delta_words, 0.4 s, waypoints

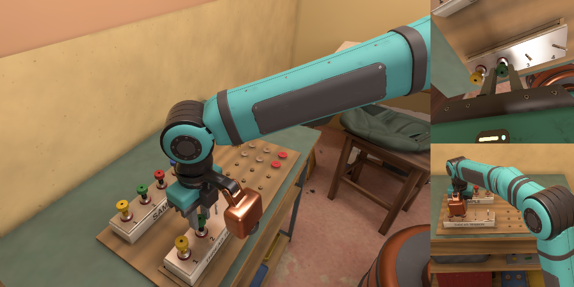R -53 456 351, 0 100 0, 65 0 76, 25. Camera 1279, -3 59 81, 100 4 0

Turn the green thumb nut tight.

R right 1 down 1 cw 62 close 25
